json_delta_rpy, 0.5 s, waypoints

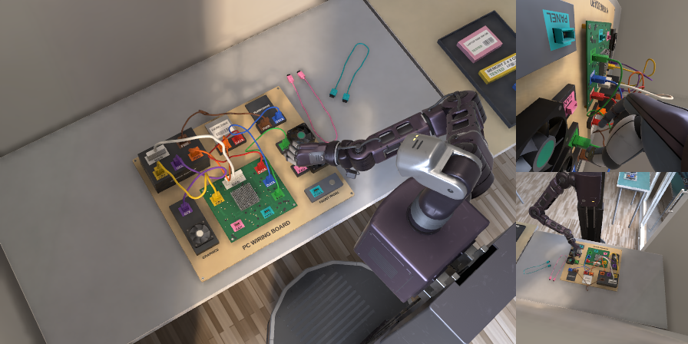R 442 -90 62, 81 -11 -57, 20 98 10, 19, tips 12 17 104, 13 61 105, 6 36 62, -8 34 54, -18 32 49. Base. Camera -14 502 1583, 28 -29 -92, -66 -75 3

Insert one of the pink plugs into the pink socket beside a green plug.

{"arm": {"position": {"x": -23.2, "y": 3.3, "z": 46.7}, "rotation": {"roll": 0.0, "pitch": 0.1, "yaw": 0.0}, "thumb": {"thumb_x": 0.2, "thumb_y": 0.1, "thumb_z": 0.0}, "index": {"index_x": -0.3, "index_y": 0.1, "index_z": -0.2}, "middle": {"middle_x": 0.0, "middle_y": 0.0, "middle_z": 0.2}, "ring": {"ring_x": 0.0, "ring_y": 0.3, "ring_z": 0.9}, "little": {"little_x": -0.2, "little_y": 1.0, "little_z": 1.5}}, "base": {"forward": 0.0, "left": 0.1, "turn_left": 0.0}}
